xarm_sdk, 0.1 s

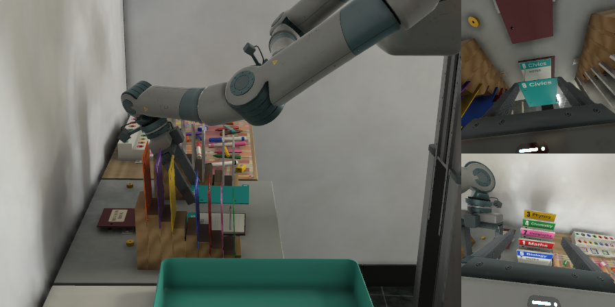R 545 -191 245, 88 0 -47, -1 -100 -1, 128. L 555 6 97, -47 1 -88, -4 -100 0, 104. Base. Camera 480 1567 760, -1 -94 -34, -100 1 1
right.set_servo_cartesian([545.4, -190.9, 245.5, -179.3, -62.0, -1.1])
right.set_gripper_position(849)
left.set_servo_cartesian([554.7, 5.9, 96.6, 179.7, 27.9, -2.2])
left.set_gripper_position(689)
base.move(0.0, 0.0, 0.0)

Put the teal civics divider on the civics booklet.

right.set_servo_cartesian([546.5, -189.0, 244.4, -179.3, -61.9, -1.1])
left.set_servo_cartesian([554.9, 7.8, 96.5, 179.7, 27.9, -2.2])
left.set_gripper_position(638)
base.move(0.1, 0.0, 0.0)
